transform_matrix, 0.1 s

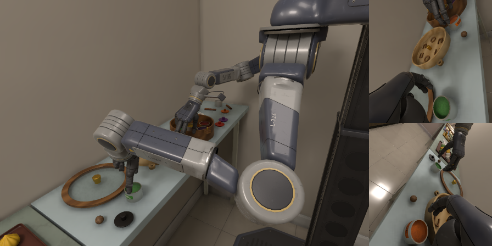R 431 84 70, 14 -1 -99, 13 99 0, 73, tips 15 3 124, 23 91 126, 7 91 125, -10 41 66, -21 40 59. L 436 403 69, 11 8 -99, -62 78 0, 73, tips 15 -3 125, 24 -91 126, 6 -91 125, -10 -40 66, -22 -39 59. Base. Camera 30 731 448, 50 -78 -39, -85 -52 -5
right matrix: -0.981 0.134 0.137 0.431 0.134 0.991 -0.015 0.084 -0.138 0.004 -0.990 0.070; gripper: 0.073; thumb: 0.015 0.003 0.124; index: 0.023 0.091 0.126; middle: 0.007 0.091 0.125; ring: -0.010 0.041 0.066; little: -0.021 0.040 0.059
left matrix: -0.777 -0.620 0.111 0.436 -0.614 0.785 0.085 0.403 -0.139 -0.002 -0.990 0.069; gripper: 0.073; thumb: 0.015 -0.003 0.125; index: 0.024 -0.091 0.126; middle: 0.006 -0.091 0.125; ring: -0.010 -0.040 0.066; little: -0.022 -0.039 0.059
base: 0.000 0.000 0.000

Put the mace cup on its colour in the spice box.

right matrix: -0.981 0.135 0.137 0.431 0.134 0.991 -0.015 0.084 -0.138 0.003 -0.990 0.054; gripper: 0.064; thumb: 0.015 0.008 0.124; index: 0.023 0.088 0.126; middle: 0.007 0.086 0.125; little: -0.022 0.040 0.058
left matrix: -0.778 -0.619 0.109 0.436 -0.613 0.785 0.085 0.403 -0.138 0.000 -0.990 0.069; thumb: 0.015 -0.002 0.124; index: 0.024 -0.091 0.125; middle: 0.006 -0.090 0.125; little: -0.021 -0.039 0.059
